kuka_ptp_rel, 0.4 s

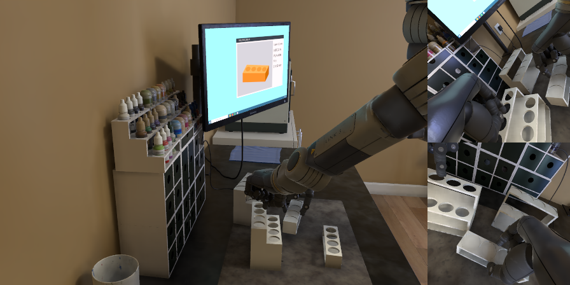R joints -45 -11 15 94 -16 -45 53, 413 -62 62, 7 26 -96, 99 -17 3, 19, tips 15 22 124, 15 68 125, 7 44 66, -10 40 58, -21 39 53. L joints 45 73 -130 84 35 8 35, 490 79 138, 18 -27 -95, -52 79 -32, 0, tips 21 -44 81, 18 -48 125, 6 -44 74, -10 -40 66, -22 -39 60. Torso joints 682. Camera 469 880 537, 17 -94 -29, -98 -18 -1

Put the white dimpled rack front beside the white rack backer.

R: PTP_REL {A1 -3.21, A2 5.56, A3 -6.21, A4 -4.49, A5 -3.43, A6 -1.24, A7 2.55}
R: GRIP(4.2)
R: SET_thumb({thumb_x 0.0, thumb_y -1.6, thumb_z 0.5})
R: SET_index({index_x -0.4, index_y 3.0, index_z 0.5})
R: SET_middle({middle_x 0.0, middle_y 1.0, middle_z -1.4})
R: SET_ring({ring_x -0.8, ring_y 1.5, ring_z -1.8})
R: SET_little({little_x -0.4, little_y 1.2, little_z -0.9})
